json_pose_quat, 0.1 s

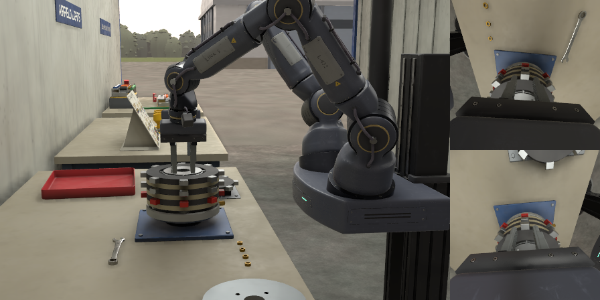R 491 -156 1006, 0 12 -99, -100 -1 0, 33. L 490 67 1006, 0 -12 -99, 100 0 0, 33. Base. Camera 520 1378 1289, -10 -98 -18, -99 10 0
{"right": {"position": [0.491, -0.156, 1.006], "rotation": [0.042, -0.708, 0.703, 0.043], "gripper": 0.033}, "left": {"position": [0.490, 0.067, 1.006], "rotation": [0.043, 0.704, 0.708, -0.045], "gripper": 0.033}, "base": [0.000, 0.000, 0.000]}

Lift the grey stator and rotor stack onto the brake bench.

{"right": {"position": [0.491, -0.155, 0.988], "gripper": 0.062}, "left": {"position": [0.490, 0.067, 0.989], "rotation": [0.046, 0.704, 0.707, -0.043], "gripper": 0.062}}
